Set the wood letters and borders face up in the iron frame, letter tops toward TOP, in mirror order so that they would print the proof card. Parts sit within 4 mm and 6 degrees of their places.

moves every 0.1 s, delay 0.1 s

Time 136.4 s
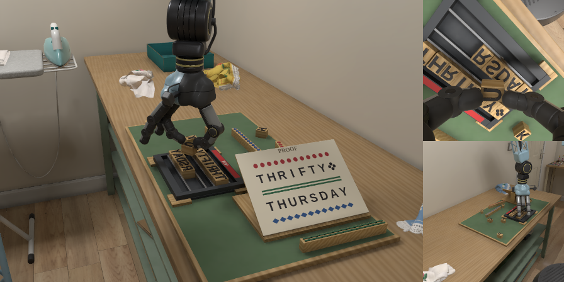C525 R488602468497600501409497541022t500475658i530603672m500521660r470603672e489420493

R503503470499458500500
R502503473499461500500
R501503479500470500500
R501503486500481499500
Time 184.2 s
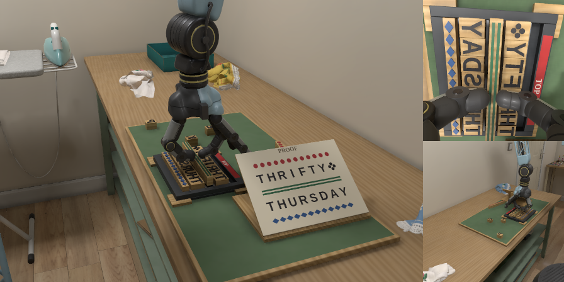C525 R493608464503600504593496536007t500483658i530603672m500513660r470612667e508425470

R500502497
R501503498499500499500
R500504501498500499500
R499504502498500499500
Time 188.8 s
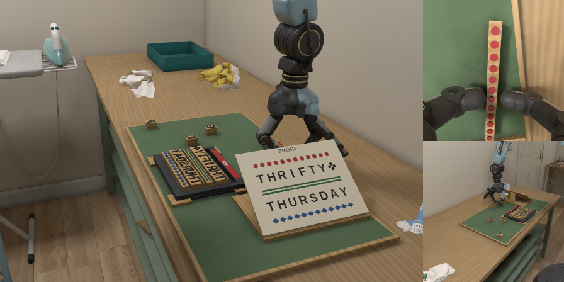C525 R548612478501600500599499513017t500478658i530624657m500519660r470625657e513434463

hold
R500500500
hold
Rt500504500m500496500
Rt500505500m500495500
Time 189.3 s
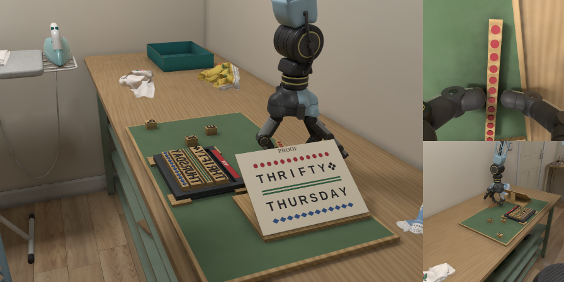C525 R548613477501600500599499513017t500478658i530624657m500519660r470625657e513435463

Rt500505500m500495500
Rt500504500m500495500
Rt500499500m500498500
Rt500499499i500499502m500498498r500498502
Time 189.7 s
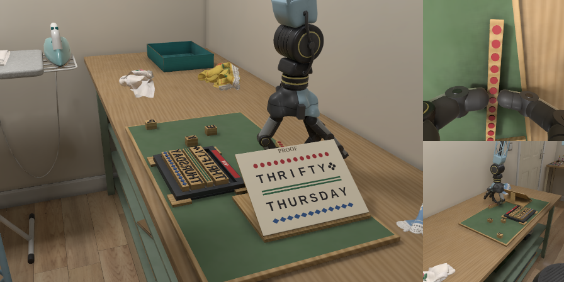C525 R548613477501600500599499513009t500483658i530624657m500515661r470625657e513435463

Ri500497503r500495504
Rt500502499i500496504m500497499r500495505
Ri500493506m500498500
Ri500494505r500495504
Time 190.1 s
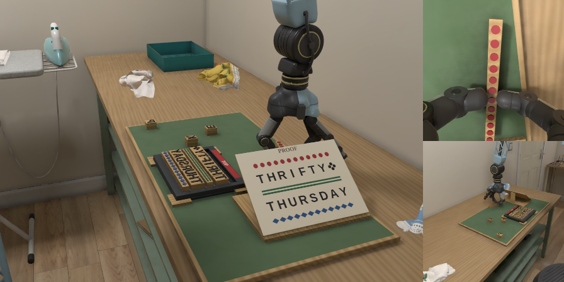C525 R548613477501600500599499513009t500481658i530622659m500513659r470621660e513435463

Rr500497502
Rt500502499i500497502m500497499
R500499500t500503499i500496503m500496498r500496503
Ri500494504r500492505
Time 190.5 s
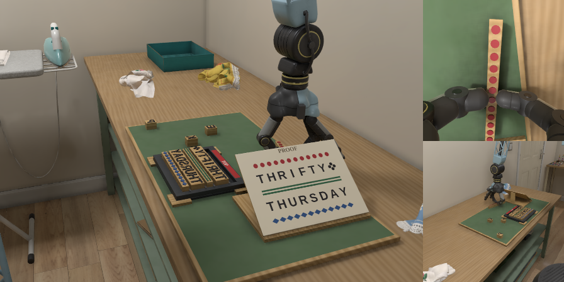C525 R548613477501600500599499513008t500482658i530616664m500513660r470617663e513434463

R500497500i500492505
R500494500i500493505r500492505
R500482500i500493504r500493504
R498473499
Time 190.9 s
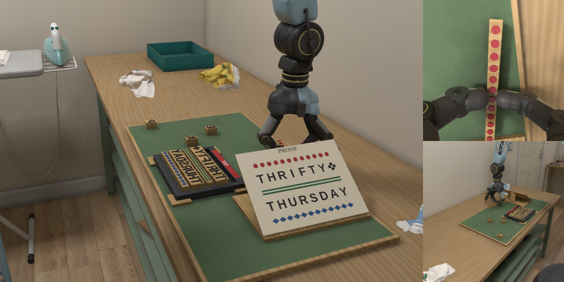C525 R548611478501600500599499513007t500483658i530608669m500513660r470608669e513433463

R489474497500498500500
R476483494500496500500i500498501r500498501
R461489492500494500500
R450491489500492501500
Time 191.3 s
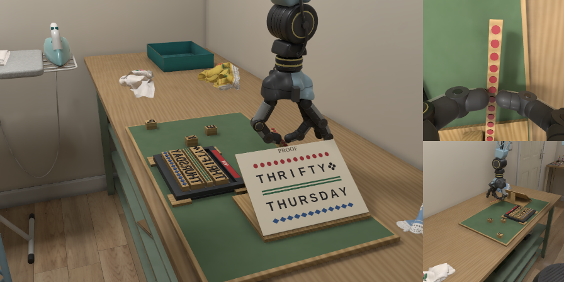C525 R542603476502600500599498516007t500483658i530604671m500513660r470604671e511423463

R444494488500491501500
R443498487499491501500
R445503488499492500500
R449506489500493500500
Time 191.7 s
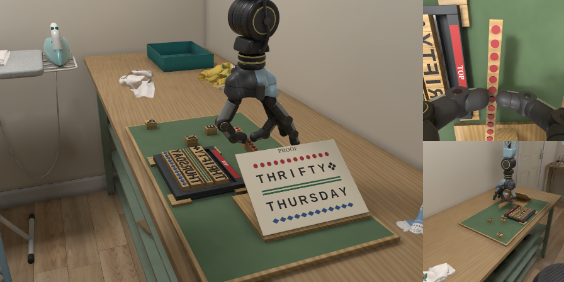C525 R523600472501600501596499527007t500483658i530603672m500513660r470603672e508417465

R462507491500494501500
R476506493500496501500
R489504497
hold
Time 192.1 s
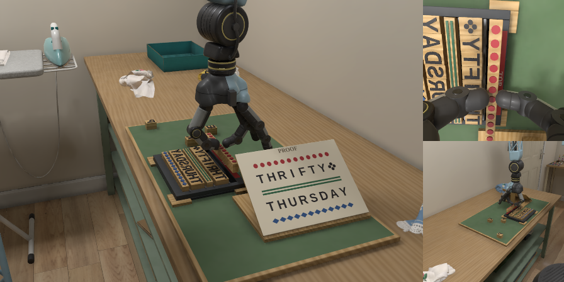C525 R506603468501600501594499535007t500483658i530603672m500513660r470603672e506418469

hold
hold
R500503501
R499507502501500501500
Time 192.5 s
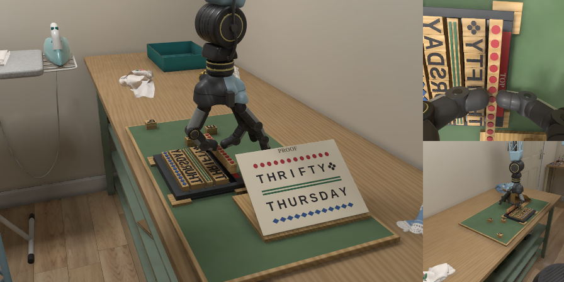C525 R505603469501600501594499535007t500483658i530603672m500513660r470603672e506419469

R499510501502499501500
R500510499503500500500
R500509499502500500500
R500506500
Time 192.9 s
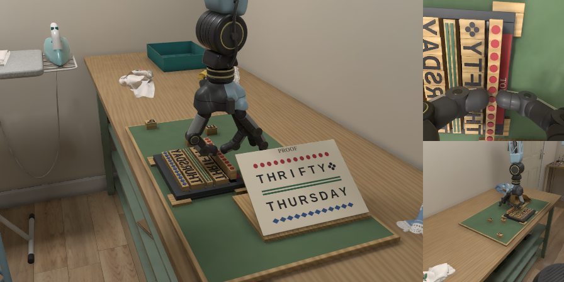C525 R505607469500600503594499535007t500483658i530603672m500513660r470603672e509422467

R500503499
R500502497
R500502497499500500500
R501503499498500499500
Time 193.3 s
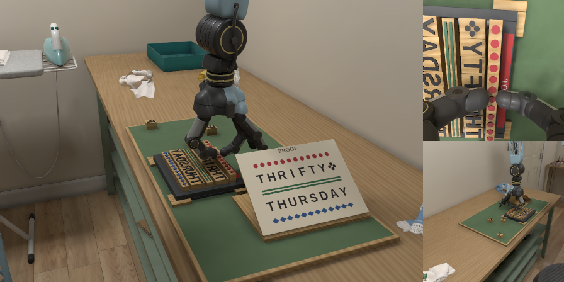C525 R505609469500600503593499535007t500483658i530603672m500513660r470603672e510424466

R500504502498500499500
R499504502498500499500
hold
hold
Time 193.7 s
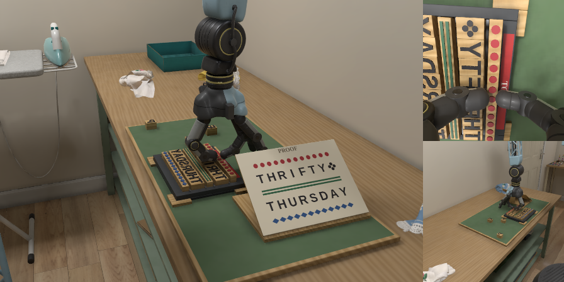C525 R505610469501600501593499535007t500483658i530603672m500513660r470603672e508426470

hold
hold
Rt500502499m500498500
Rt500500501m500499500
Rt500499500m500501500
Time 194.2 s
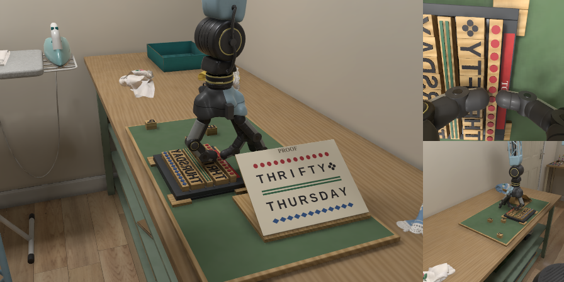C525 R505610469501600500593499535007t500483658i530603672m500513660r470603672e507426471

hold
Rt500498500m500502500
Rt500499500i500509495m500503500r500509495
Ri500514491r500513492
Ri500515489r500514491
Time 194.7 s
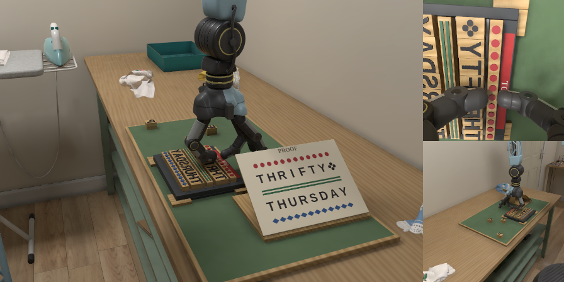C525 R505610469501600500593499536010t500481658i530605671m500514660r470604671e507426471

Ri500513490r500513491
Ri500509493r500510492
hold
Ri500502498
